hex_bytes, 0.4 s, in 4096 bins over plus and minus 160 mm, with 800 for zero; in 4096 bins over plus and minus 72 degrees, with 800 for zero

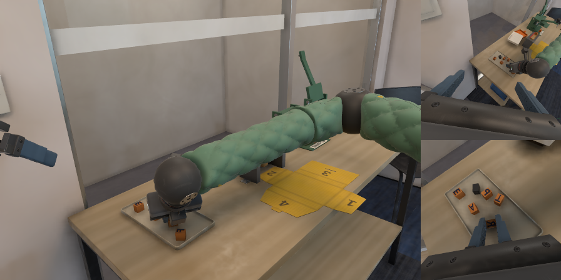R -112 448 642, -19 79 59, 95 0 31, 21. L -298 179 424, 15 63 76, 97 4 -22, 110. Camera 478, -2 37 93, 100 4 0

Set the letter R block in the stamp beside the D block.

88480375E800800800FFF800800800800800800000
